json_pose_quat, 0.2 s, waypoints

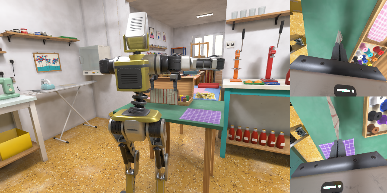R 303 -210 172, 0 0 -100, 97 -23 0, 2. L 350 -19 172, 1 0 -100, 97 -23 1, 2. Base. Camera -854 -284 399, 94 26 -23, 26 -97 -5
{"right": {"position": [0.303, -0.210, 0.172], "rotation": [0.003, -0.783, -0.622, 0.000], "gripper": 0.002}, "left": {"position": [0.350, -0.019, 0.172], "rotation": [0.004, 0.783, 0.622, 0.001], "gripper": 0.002}, "base": [0.000, 0.000, 0.000]}

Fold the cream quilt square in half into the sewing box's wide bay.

{"right": {"position": [0.320, -0.185, 0.179], "rotation": [-0.007, -0.783, -0.622, -0.008], "gripper": 0.001}, "left": {"position": [0.366, 0.007, 0.179], "rotation": [0.010, 0.783, 0.622, 0.007], "gripper": 0.001}}
